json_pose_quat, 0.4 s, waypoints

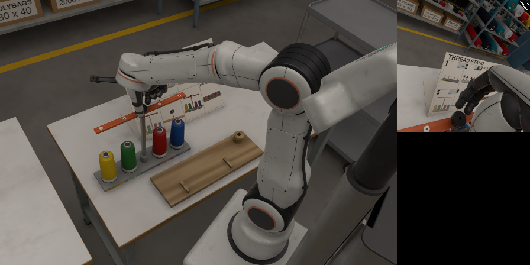R 570 -106 1059, 1 -3 -100, 50 -86 3, 36, tips 21 38 176, 34 95 179, 9 95 178, -14 57 94, -30 55 84. Base. Camera -16 523 1890, 34 -58 -74, -81 -58 8
{"arm": {"position": [0.570, -0.106, 1.059], "rotation": [0.017, 0.965, 0.262, 0.002], "gripper": 0.036, "thumb": [0.021, 0.038, 0.176], "index": [0.034, 0.095, 0.179], "middle": [0.009, 0.095, 0.178], "ring": [-0.014, 0.057, 0.094], "little": [-0.030, 0.055, 0.084]}, "base": [0.000, 0.000, 0.000]}

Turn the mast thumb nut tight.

{"arm": {"position": [0.569, -0.105, 1.060], "rotation": [0.017, 0.960, 0.279, 0.009], "gripper": 0.035, "little": [-0.029, 0.055, 0.084]}}
